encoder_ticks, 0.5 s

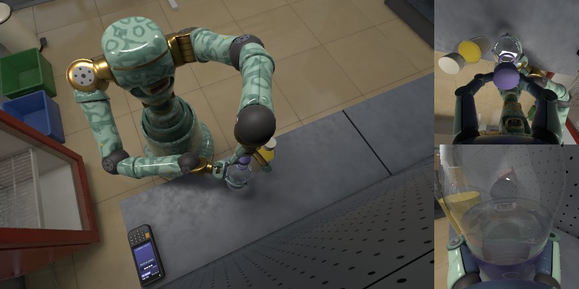R joints 66 12 -64 91 22 -20 123, 515 159 110, 57 82 -2, 82 -57 0, 46, tips 0 -30 96, 0 27 97. L joints 133 22 -104 54 115 -107 129, 503 144 250, 0 0 -100, 14 -99 0, 23, tips 0 17 95, 0 -17 94. Torso joints 221. Camera 635 19 750, -35 15 -92, 40 92 0
2803,2181,1317,3079,2295,1822,3446,46,0,-30,96,0,27,97,3562,2300,863,2659,3362,830,3521,23,0,17,95,0,-17,94,221

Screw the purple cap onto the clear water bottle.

2804,2182,1317,3080,2296,1821,3446,30,0,8,82,0,-23,69,3552,2313,864,2692,3358,848,3539,9,0,-19,65,0,26,53,221
